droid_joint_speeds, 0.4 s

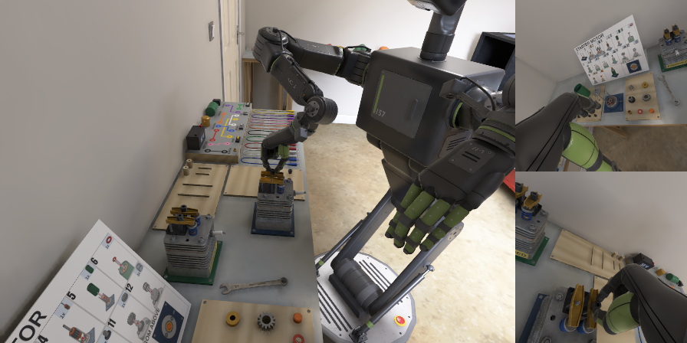R joints 105 18 -110 117 73 -101 145, 424 -94 176, 2 -1 -100, 67 -74 2, 2, tips 14 36 123, 16 60 125, 6 45 62, -10 43 56, -22 42 51. L joints 54 71 -16 123 76 -102 37, 405 344 339, 0 0 -100, -100 0 0, 96, tips 15 12 123, 21 -106 124, 4 -106 125, -13 -107 122, -28 -104 102. Torso joints 445. Base. Camera 780 530 652, -36 -74 -56, -90 43 2

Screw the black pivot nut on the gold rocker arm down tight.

[0.04, 0.18, -0.05, 0.23, -0.30, 0.24, -0.44, 0.94, -0.012, -0.039, 0.010, -0.006, 0.039, 0.012, 0.000, 0.000, 0.000, 0.000, 0.000, 0.000, 0.000, 0.000, 0.000, 0.01, -0.01, -0.01, 0.00, 0.00, -0.01, 0.01, 0.00, 0.000, 0.000, 0.000, 0.000, 0.000, 0.000, 0.000, 0.000, 0.000, 0.000, 0.000, 0.000, 0.000, 0.000, 0.000, 0.000, 0.000, 0.000, 0.000]
